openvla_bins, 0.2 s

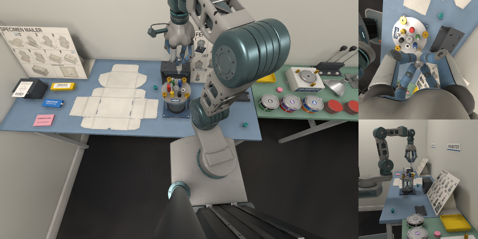R 1 -260 571, 0 39 92, 46 -82 35, 19, tips 0 -19 156, 20 0 156, 0 19 156, -18 0 157. Base. Camera 754, 0 -40 -92

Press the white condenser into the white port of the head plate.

138 154 131 128 128 128 7 128 128 128 128 128 128 128 128 128 128 128 128 128 128 128
